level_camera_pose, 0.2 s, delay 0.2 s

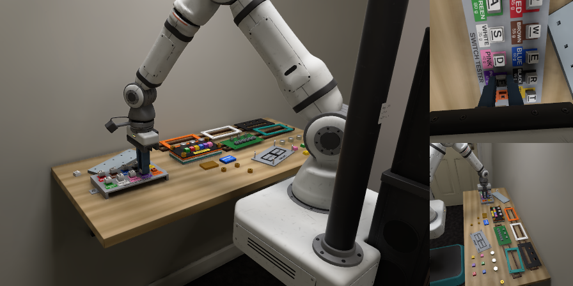R -196 457 920, 0 100 0, -61 0 79, 17. Camera 498, 1 37 93, 100 -3 0
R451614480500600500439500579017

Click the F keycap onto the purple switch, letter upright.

R451614480500600500439500579028
